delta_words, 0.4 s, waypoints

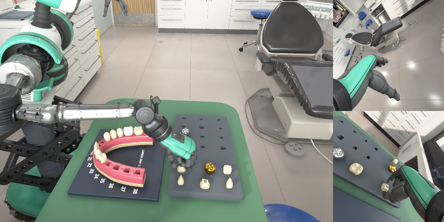R 44 540 527, 0 100 -1, 100 0 -9, 16, tips 15 25 124, 15 68 125, 7 43 74, -10 40 66, -21 39 60. L -292 305 1470, 0 100 0, -97 0 -22, 96, tips 15 12 123, 21 -106 124, 4 -106 125, -13 -107 122, -28 -104 102. Base. Camera 584, 0 55 84, 100 1 0

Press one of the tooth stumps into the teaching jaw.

R right 0 close 11t500508500i500493500m500500500r500500500l500500500 L right 0 B500500500
